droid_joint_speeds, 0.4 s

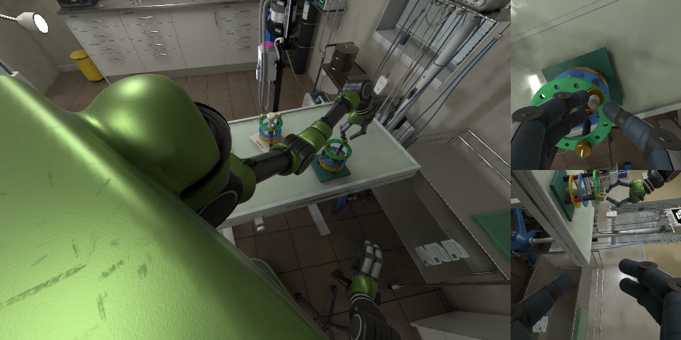R joints -25 -36 144 0 -68 1, 408 -72 197, 90 40 -17, 16 7 99, 49, tips 0 -34 145, 12 33 146, -12 33 146. L joints 7 51 56 30 -83 129, 776 259 193, -2 2 -100, 68 -73 -3, 15, tips 0 16 146, 12 -16 147, -12 -15 147. Torso joints 655. Base. Head 52 57. Camera 77 56 812, 34 43 -84, 79 -62 0

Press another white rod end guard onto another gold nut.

[-0.01, 0.00, 0.00, -0.01, 0.00, 0.01, 0.61, 0.000, 0.000, 0.000, 0.000, 0.000, 0.000, 0.000, 0.000, 0.000, 0.16, -0.09, 0.57, 0.00, -0.41, 0.28, 0.87, 0.000, 0.000, 0.000, 0.000, 0.003, 0.000, 0.000, 0.000, 0.000, 0.000, 0.000, 0.000, 0.000, 0.00, 0.00]
